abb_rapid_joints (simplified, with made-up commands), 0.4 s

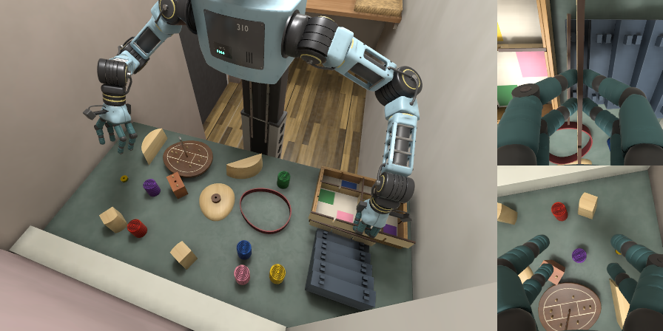R joints 23 47 -24 126 -142 95 -48, 491 -241 1174, 50 0 -87, -1 -100 0, 63, tips 19 -40 131, 19 40 131, -19 40 131, -19 -40 131. L joints -40 60 28 95 -114 71 -1, 321 557 1003, 11 1 -99, 98 15 11, 0, tips 19 7 130, 19 -8 130, -19 -8 131, -19 7 130. Torso joints 925. Base. Camera 731 388 1769, -49 -29 -82, -47 88 -3
T_ROB_R: MoveAbsJ [23.5,47.2,-24.2,126.3,-141.9,94.5,-48.0], v10, fine, tool0;
T_ROB_R: g_MoveTo 63.5;
T_ROB_R: Set_thumb [18.6,-39.8,131.1];
T_ROB_R: Set_index [18.6,39.9,131.3];
T_ROB_R: Set_middle [-18.6,39.9,131.3];
T_ROB_R: Set_ring [-18.6,-40.1,131.1];
T_ROB_L: MoveAbsJ [-40.3,60.2,28.4,95.0,-113.6,70.6,-0.7], v10, fine, tool0;
T_ROB_L: g_MoveTo 0.0;
T_ROB_L: Set_thumb [18.7,6.8,129.8];
T_ROB_L: Set_index [18.6,-7.6,130.2];
T_ROB_L: Set_middle [-18.6,-7.6,130.6];
T_ROB_L: Set_ring [-18.6,6.9,130.3];
Set_torso [924.5];
Set_base [0.0,0.0,0.0];

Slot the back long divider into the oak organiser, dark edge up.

T_ROB_R: MoveAbsJ [23.5,47.1,-24.3,126.2,-142.0,94.5,-48.1], v10, fine, tool0;
T_ROB_R: g_MoveTo 63.7;
T_ROB_R: Set_thumb [18.6,-40.2,131.2];
T_ROB_R: Set_index [18.6,39.8,131.4];
T_ROB_R: Set_middle [-18.6,39.8,131.4];
T_ROB_R: Set_ring [-18.6,-40.1,131.4];
T_ROB_L: MoveAbsJ [-53.1,39.2,43.0,103.7,-121.6,73.1,-12.7], v300, fine, tool0;
T_ROB_L: Set_thumb [18.7,-17.8,114.0];
T_ROB_L: Set_index [18.6,29.0,101.3];
T_ROB_L: Set_middle [-18.6,30.0,100.6];
T_ROB_L: Set_ring [-18.6,-29.8,101.1];
Set_base [-0.1,0.0,0.0];
